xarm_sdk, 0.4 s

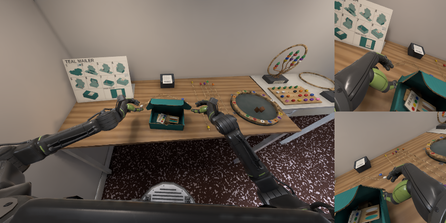R 530 -144 944, 47 65 -59, 81 -59 0, 37, tips 15 21 124, 24 73 125, 6 73 125, -10 40 66, -21 39 60. L 526 180 945, 47 -63 -62, -81 -59 0, 37, tips 15 -21 124, 23 -73 125, 7 -73 126, -10 -40 67, -22 -39 59. Base. Head 2 50. Camera 100 3 1416, 64 2 -77, 4 -100 0
right.set_servo_cartesian([530.1, -143.5, 943.6, -179.8, -53.5, 53.8])
right.set_gripper_position(329)
right.move_thumb(15.2, 20.9, 124.2)
right.move_index(23.6, 72.9, 125.2)
right.move_middle(6.1, 73.3, 124.9)
right.move_ring(-9.9, 40.1, 66.2)
right.move_little(-21.5, 39.2, 59.9)
left.set_servo_cartesian([526.2, 179.8, 945.3, -179.6, -51.6, -54.0])
left.set_gripper_position(329)
left.move_thumb(14.6, -20.9, 124.5)
left.move_index(23.4, -72.9, 125.4)
left.move_middle(6.7, -73.1, 125.8)
left.move_ring(-9.7, -39.8, 66.6)
left.move_little(-21.6, -39.5, 59.1)
base.move(0.0, 0.0, 0.0)
head.move(2.0, 50.0)

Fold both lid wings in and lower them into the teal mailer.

right.set_servo_cartesian([549.6, -108.3, 927.3, -179.3, -56.9, 52.7])
right.set_gripper_position(328)
right.move_thumb(15.3, 21.0, 124.0)
right.move_index(23.5, 72.2, 125.2)
right.move_middle(6.0, 73.4, 125.0)
right.move_ring(-10.0, 40.2, 66.7)
right.move_little(-21.2, 38.8, 59.8)
left.set_servo_cartesian([530.6, 141.4, 928.9, -179.6, -57.7, -48.9])
left.set_gripper_position(331)
left.move_thumb(14.7, -20.6, 124.5)
left.move_ring(-9.7, -39.7, 66.6)
left.move_little(-21.4, -38.8, 58.4)
base.move(0.1, -0.1, 0.0)
